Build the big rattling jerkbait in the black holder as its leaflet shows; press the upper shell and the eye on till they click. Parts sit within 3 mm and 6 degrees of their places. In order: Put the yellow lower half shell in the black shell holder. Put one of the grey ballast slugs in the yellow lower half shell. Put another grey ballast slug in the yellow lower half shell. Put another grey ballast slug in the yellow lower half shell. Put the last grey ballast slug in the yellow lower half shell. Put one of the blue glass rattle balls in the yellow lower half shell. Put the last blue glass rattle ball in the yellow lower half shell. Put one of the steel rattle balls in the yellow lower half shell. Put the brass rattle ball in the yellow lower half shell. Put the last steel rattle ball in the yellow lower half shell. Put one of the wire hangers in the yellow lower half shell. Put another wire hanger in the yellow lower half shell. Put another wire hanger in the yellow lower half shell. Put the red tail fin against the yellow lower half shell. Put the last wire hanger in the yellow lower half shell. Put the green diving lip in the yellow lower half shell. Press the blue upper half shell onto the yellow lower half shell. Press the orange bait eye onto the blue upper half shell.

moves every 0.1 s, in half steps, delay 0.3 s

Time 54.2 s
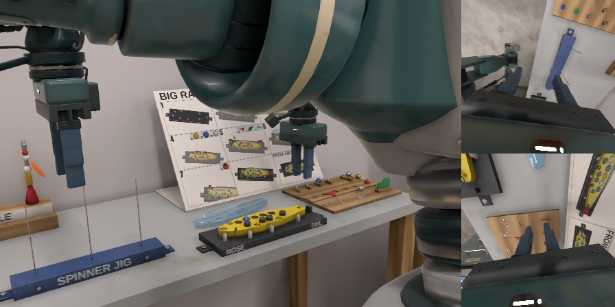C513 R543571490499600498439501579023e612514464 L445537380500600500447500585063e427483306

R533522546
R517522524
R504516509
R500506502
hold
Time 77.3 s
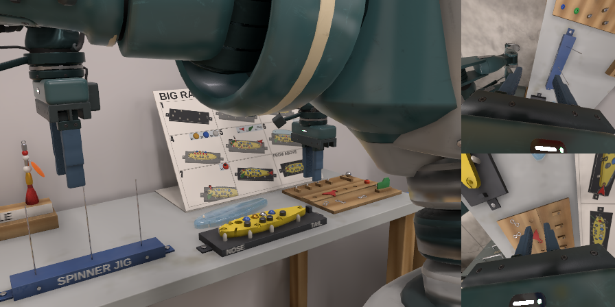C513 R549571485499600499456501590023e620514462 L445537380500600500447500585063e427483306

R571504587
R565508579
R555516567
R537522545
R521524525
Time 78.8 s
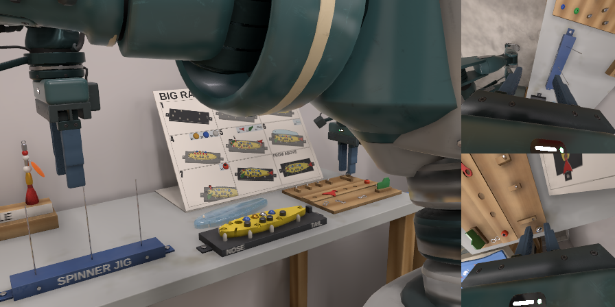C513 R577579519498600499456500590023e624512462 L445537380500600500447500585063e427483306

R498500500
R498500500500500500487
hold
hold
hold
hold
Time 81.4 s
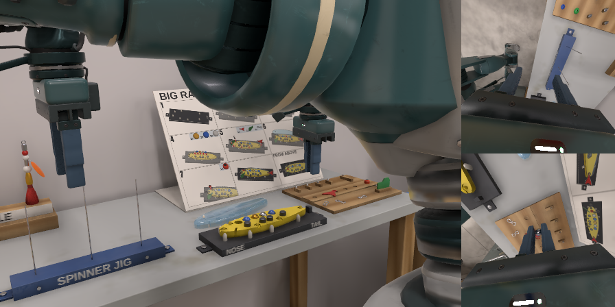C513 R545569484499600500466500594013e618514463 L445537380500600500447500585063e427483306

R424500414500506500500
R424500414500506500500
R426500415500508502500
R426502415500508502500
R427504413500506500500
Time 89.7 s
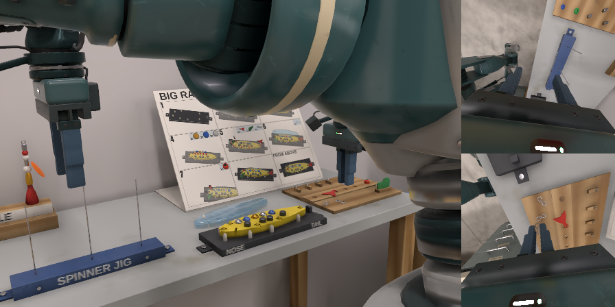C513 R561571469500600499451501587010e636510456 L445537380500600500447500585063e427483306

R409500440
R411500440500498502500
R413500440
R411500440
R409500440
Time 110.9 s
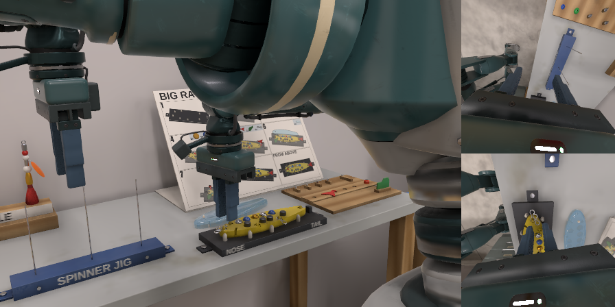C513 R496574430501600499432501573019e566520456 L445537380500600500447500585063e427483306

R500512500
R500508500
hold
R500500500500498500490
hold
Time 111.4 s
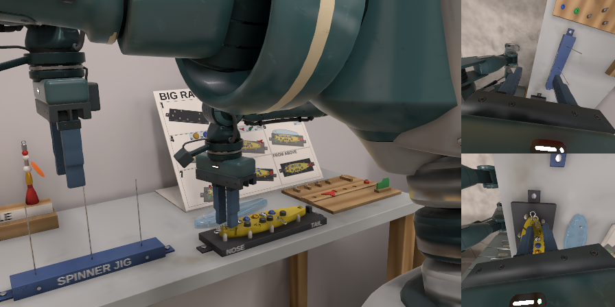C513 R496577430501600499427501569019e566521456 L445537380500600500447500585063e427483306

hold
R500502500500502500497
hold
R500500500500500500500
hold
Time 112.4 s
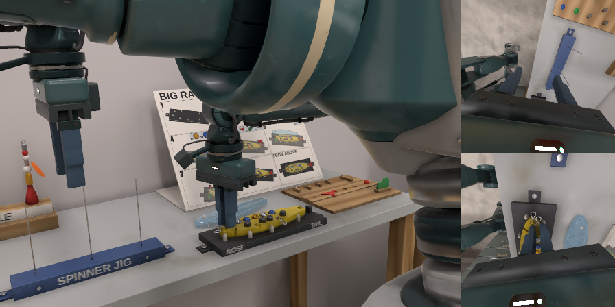C513 R496577430501600499427501568009e566521456 L445537380500600500447500585063e427483306

R500492500
R500482502500498500500
R498478502500484500500
R498482502500468500500
R497488505500448500500
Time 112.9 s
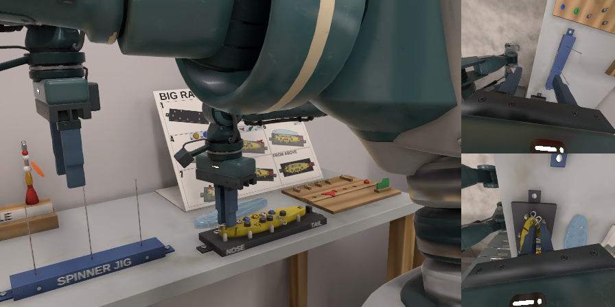C513 R496576430501600499427501568009e566520456 L445537380500600500447500585063e427483306

R496492507500432500500
R496496509500420500500
R496498509500416500500
R496500509500414500500
R494500509500414500500e499488504
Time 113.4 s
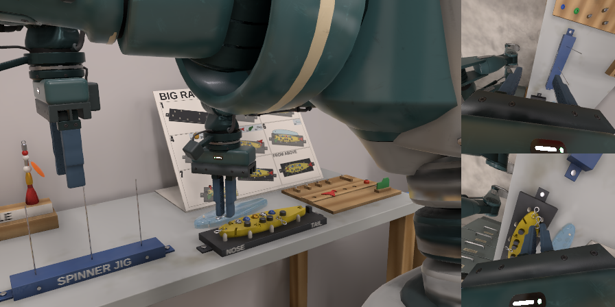C513 R496572432501600499405501531009e565516458 L445537380500600500447500585063e427483306

R494502509500414500500e498492502
R496502507500416500500e498492502
R496504507500424500500
R496506507500436500500
R497508505500454500500
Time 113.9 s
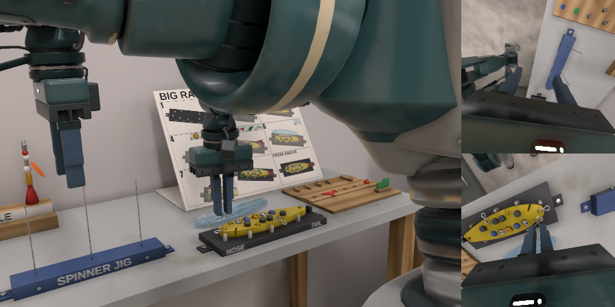C513 R494573434500600499411500454009e564512459 L445537380500600500447500585063e427483306

R500510502500474500500
R500506500500488500500
hold
hold
R500502500500496500500
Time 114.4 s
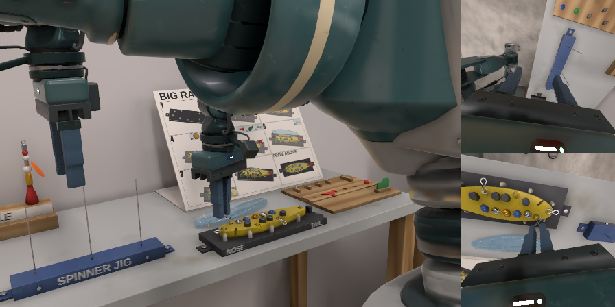C513 R494574435500600499439499421009e564511459 L445537380500600500447500585063e427483306

R498502500500486500500
R498504500500474500500
R498504500502464500500
R498504500502460500500
R497504497500464500500
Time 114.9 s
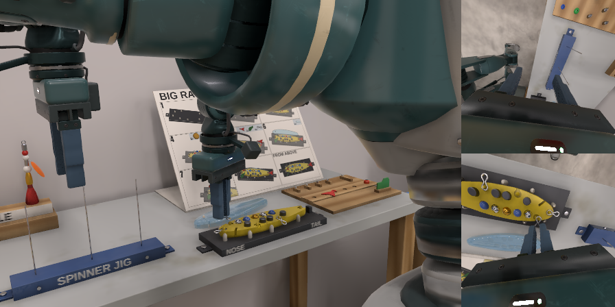C513 R494575435500600499446499416009e564511459 L445537380500600500447500585063e427483306

R498504500500474500500
R498504500500484500500
R500506500
R500510498500498500504
hold
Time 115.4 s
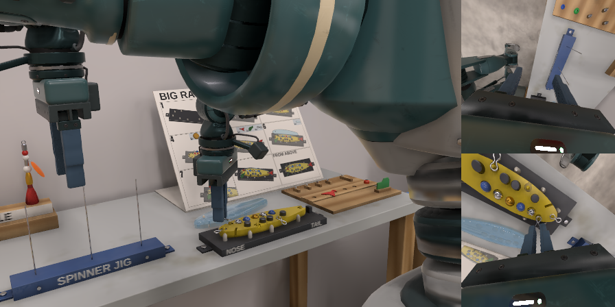C513 R493576435500600499473499404009e563510459 L445537380500600500447500585063e427483306

hold
hold
hold
hold
R502490500
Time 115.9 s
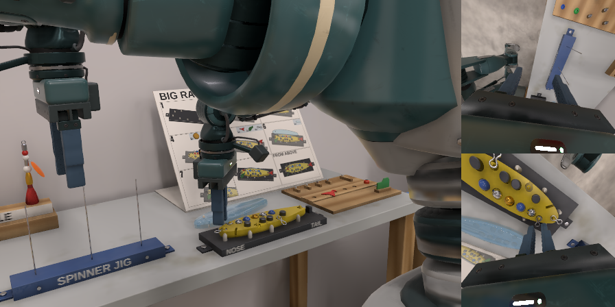C513 R493577435500600499475499403013e563510458 L445537380500600500447500585063e427483306

R505480503500504500500
R519478516500514500500
R538482531498526500527
R561488548498540500500
R579494562500550500500
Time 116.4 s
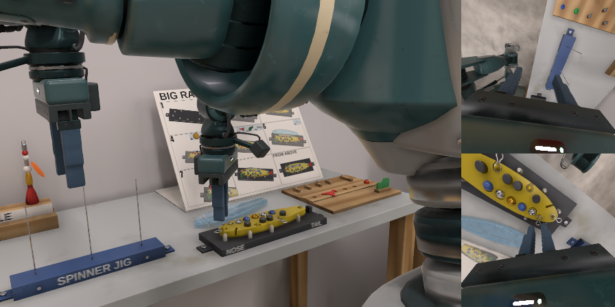C513 R494575435500600499473499404013e563509459 L444537380500600500447500585063e427483306

R591498573500558500500
R597500574500560500500
R599500574500562498500
R598502576500562498500
R598502578500564500500
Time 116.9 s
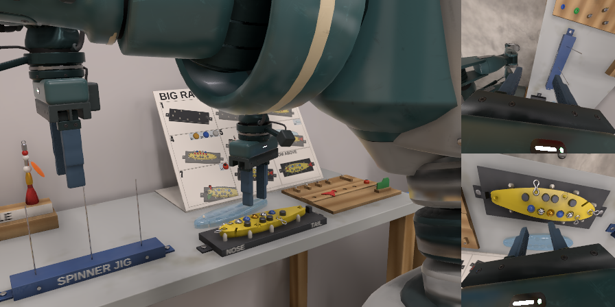C513 R513572450499600499435499424040e583507466 L445537380500600500447500585063e427483306

R598500576500562500500
R595502573500560500500
R588506568500556500500
R577514560500548498500
R561520548500538498500
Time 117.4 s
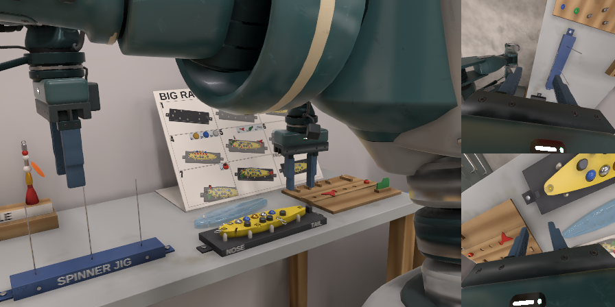C513 R540572470499600500404499472040e611505467 L445537380500600500447500585063e427483306

R540522531500526500500
R521522515500514500500
R509514506
R502506502
hold
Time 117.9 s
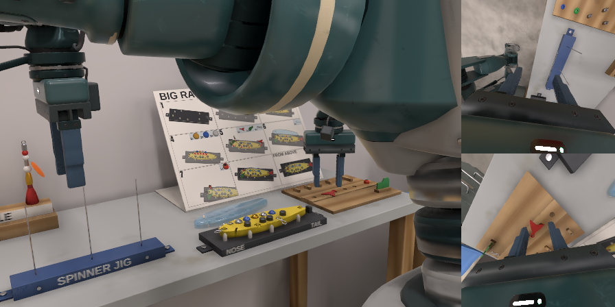C513 R556577482499600499400499508040e626505463 L445537380500600500447500585063e427483306

hold
R498508498
R497516497498500500500
R496520499
R498516500
hold
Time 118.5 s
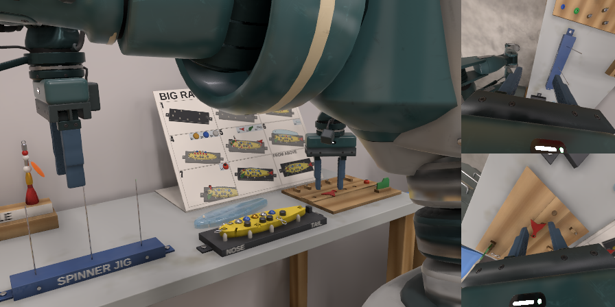C513 R557578483500600500400500509040e626505462 L445537380500600500447500585063e427483306

R502502500
R502502500500500500488
hold
hold
hold
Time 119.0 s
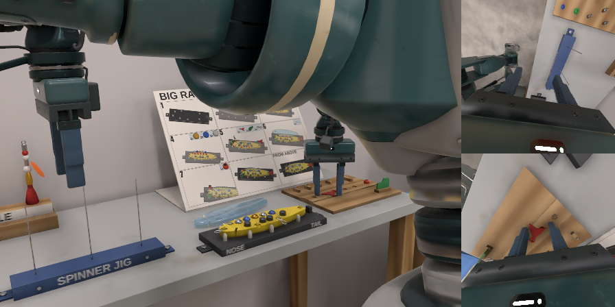C513 R556582482500600499400500509040e625507463 L445537380500600500447500585063e427483306

hold
R500502500500500500497
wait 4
R500488500500504500500
R498476498500510500500
R493464492500530500500
R491462486500552500500
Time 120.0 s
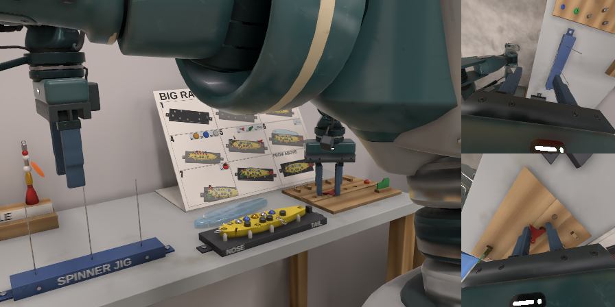C513 R556582482500600499400500509031e625507462 L445537380500600500447500585063e427483306

R488468481500570500500
R487476477502582502500
R487484475502588502500
R489490475500588500500
R487494475500590500500e493502503
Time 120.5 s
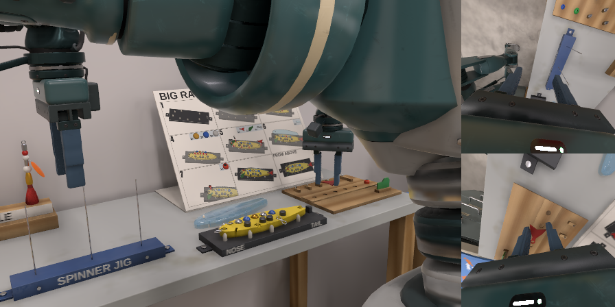C513 R555574480500600499410500543031e626505463 L445537380500600500447500585063e427483306

R485496474500590502500e491504502
R487498475500590502500e489506502
R487500475500588500500
R487500475500588500500
R487500473500588500500
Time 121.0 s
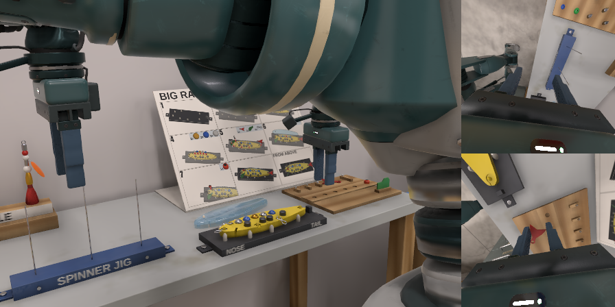C513 R551571473499600500470500596031e625506463 L444537380500600500447500585063e427483306

R489500475500590500500
R487500475500592500500
R487502475500590500500
R487502475500590500500
R487502473500590500500e487510501
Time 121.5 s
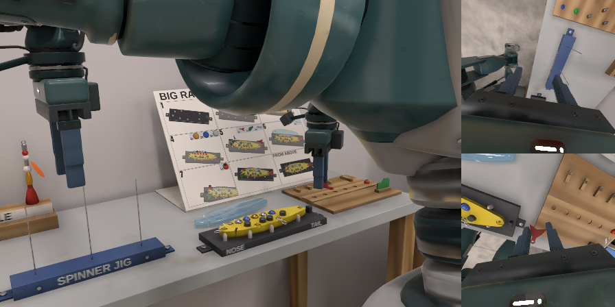C513 R548571466500600500550499587031e622509463 L445537380500600500447500585063e427483306

R487502473500590500500
R487504473500590502500
R487506475500588502500
R489508477500580500500
R490510479498568500500
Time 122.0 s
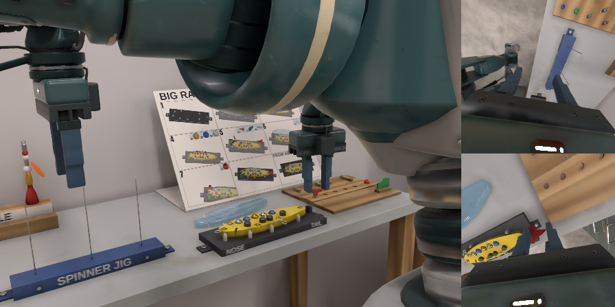C513 R544571459501600500598499522031e618513463 L445537380500600500447500585063e427483306

R493512486498548500500
R497512493500530500500
R498506498
R498502498500504502500
hold
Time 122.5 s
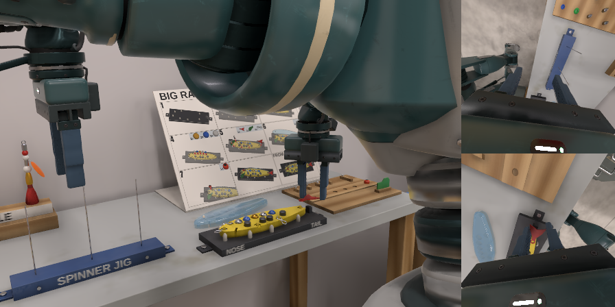C513 R542574454501600499590498457031e615519462 L444537380500600500447500585063e427483306

R500500500500500500500
hold
R503506505500496500500
R505512507502494500500
R503516507502496500500
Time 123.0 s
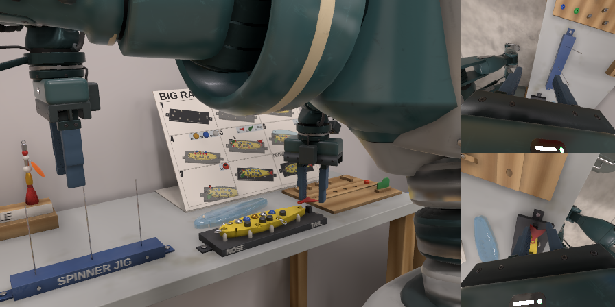C513 R541574453500600499587499452031e615520461 L445537380500600500447500585063e427483306

R500514502500498500515
R500508500500500500504
R500502500500500500500
R500500500
hold
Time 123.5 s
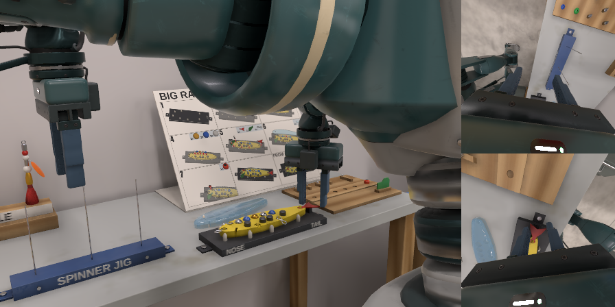C513 R542577454500600499589499454037e616520461 L444537380500600500447500585063e427483306

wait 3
R502486500
R505474503500496500500
R519468516500486500500
R538468533500474500484
R559476549500460500500
R574486563500448500500
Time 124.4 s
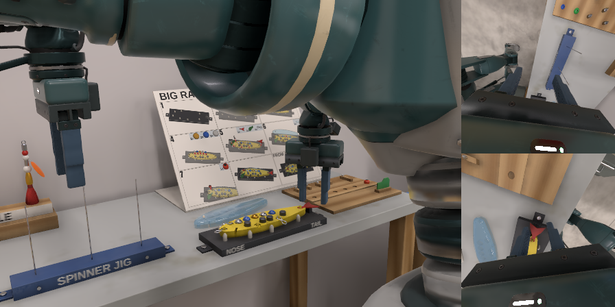C513 R542575455500600499589499455035e616519461 L445537380500600500447500585063e427483306

R587496572500440500500
R592500577500434500500
R596502578500432498500
R594502577500434498500
R592502575500436500500
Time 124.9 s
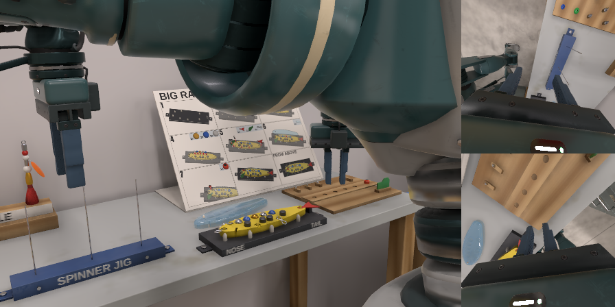C513 R559569468500600500600500493019e632510458 L445537380500600500447500585063e427483306

R587504570498438500500
R573506561500446500500
R559510549500458500500
R540514531500472498500
R523514517500484498500
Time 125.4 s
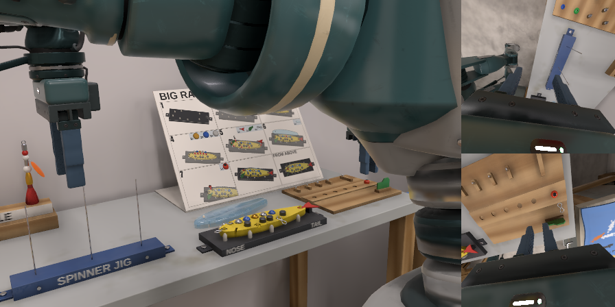C513 R583570488499600499587501550019e647502451 L445537380500600500447500585063e427483306

R509510508500492500500
hold
hold
R500500500
R500502500
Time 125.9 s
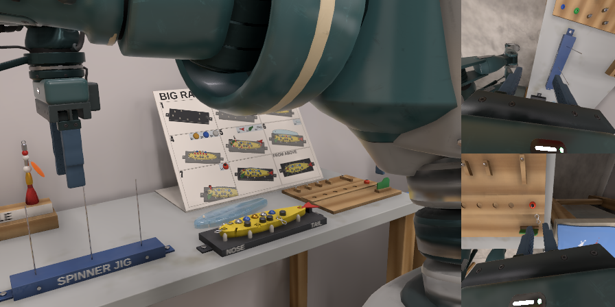C513 R593573496499600499572501569019e648501449 L445537380500600500447500585063e427483306

R500510502502498500500
R498522502
R498532500e492500507
R500538500e493506505
R500532500e493506505
R500524498e496508501
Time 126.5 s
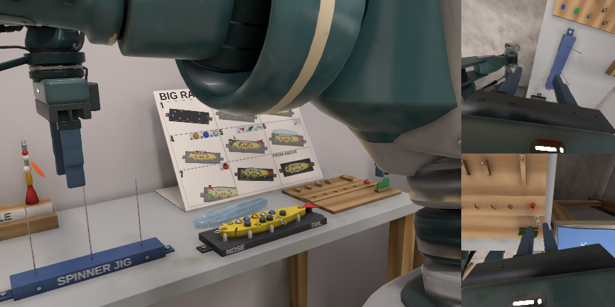C513 R593575496499600499572501570019e648502449 L445537380500600500447500585063e427483306

R500510500
hold
hold
R500500500500498500490
hold
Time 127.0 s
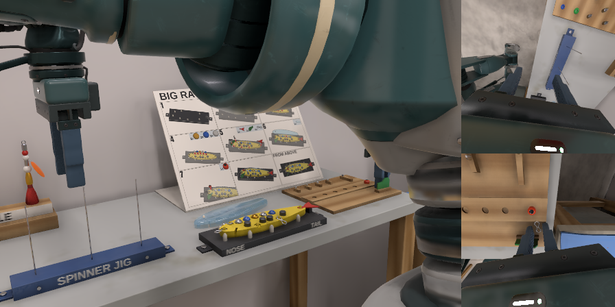C513 R593582496499600499572501570019e647503450 L445537380500600500447500585063e427483306

R500500500500500500500
R500500500500500500497
hold
hold
hold
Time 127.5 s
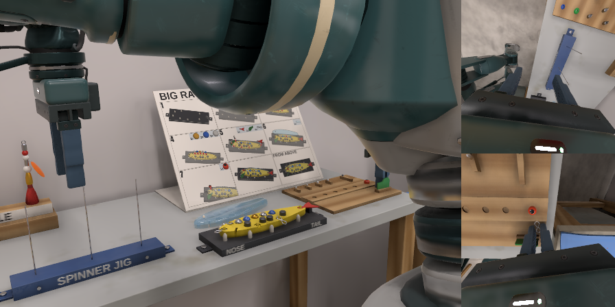C513 R593582496499600499571501570010e647503450 L445537380500600500447500585063e427483306

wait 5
R500486502
R500470502
R498454500500502500500
R491448492
R469458475500502500500
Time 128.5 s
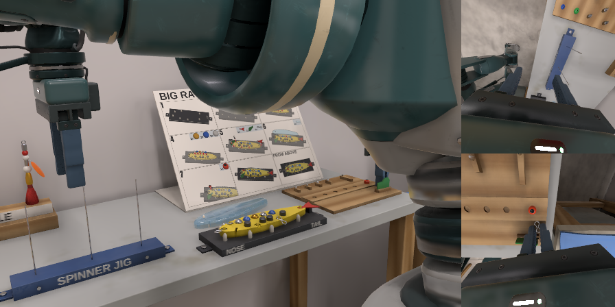C513 R593580496499600499571501570010e647503450 L445537380500600500447500585063e427483306

R446472456500504500500
R427486439500508500500
R419494431500508500500
R415500427500508500500
R416502425500508500500
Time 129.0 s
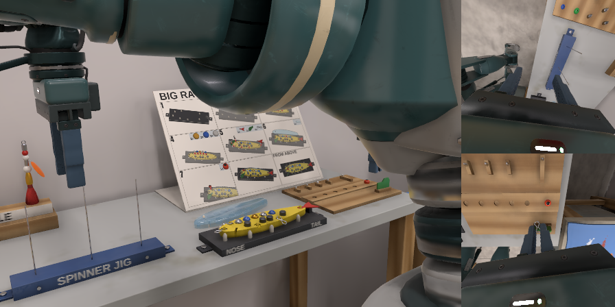C513 R585570489499600500573501568010e647501450 L445537380500600500447500585063e427483306

R416502425500508502500e447524528
R415500427498508502500e438522530
R414498426498508500500
R415500427500508500500
R415500427500508500500
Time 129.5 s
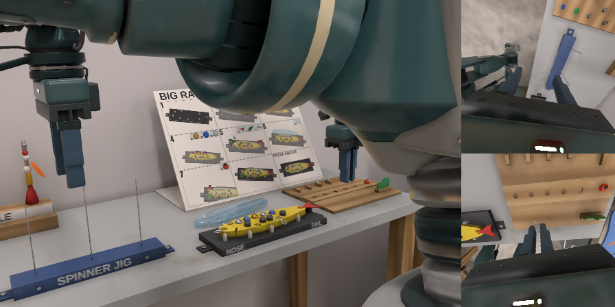C513 R562570470499600500578500563010e637507456 L445537380500600500447500585063e427483306

R415500427500508502500
R415500427500508502500
R416500425500508500500
R415502427500508500500e394524498
R417502427500508500500e395518492
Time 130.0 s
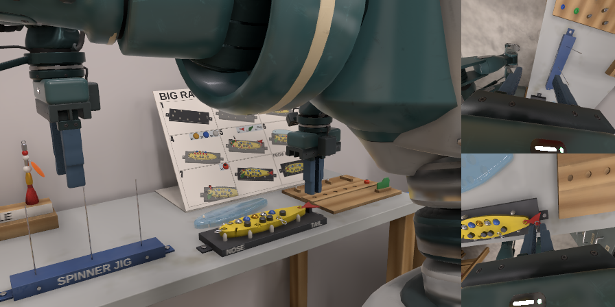C513 R539570451500600500582500557010e615515463 L445537380500600500447500585063e427483306

R424506433500508500500
R433510441500506502500
R452514457498504502500
R472516476
R488512489500502500500
